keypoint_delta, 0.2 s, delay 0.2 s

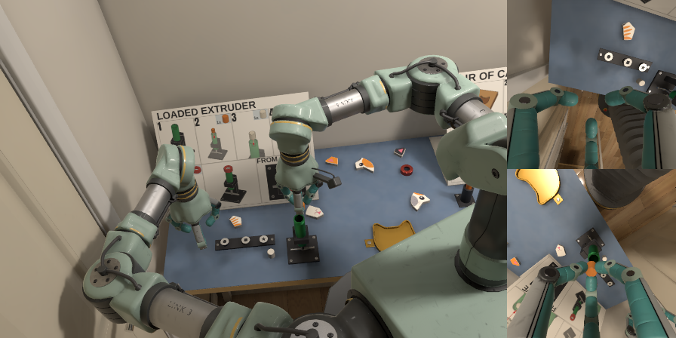R -15 873 702, 0 100 0, -90 0 -43, 13, tips 0 -15 146, 13 7 146, -12 7 146. L -256 927 681, 0 100 0, 70 0 71, 43, tips 0 30 133, 25 -15 132, -25 -15 132. Base. Camera 1079, -10 73 68, 99 14 0

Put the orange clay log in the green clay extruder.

R494534500489499494512499505t500508497i490494495m510495495 L500500500504500503497500497t500500500i500500501m500500501 B500500500
